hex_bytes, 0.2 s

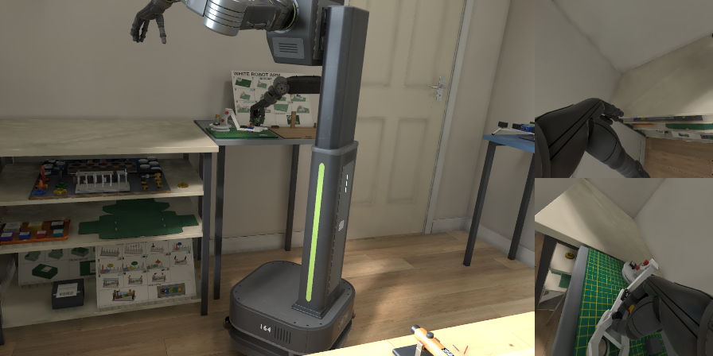R -28 344 1981, -1 100 1, -96 -1 26, 5, tips 13 27 104, 13 50 106, 6 37 56, -9 35 50, -18 34 45. L -360 9 1443, 0 100 0, 86 0 -50, 81, tips 13 10 103, 18 -89 104, 3 -90 105, -11 -90 102, -24 -88 86. Base. Camera 1205, 2 29 96, 100 -6 0

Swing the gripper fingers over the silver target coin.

800800800800800800E968007EA80C8038227FD800800800800800800800800800800800800800800800000800800800800800800800800800800800800800800800800800800
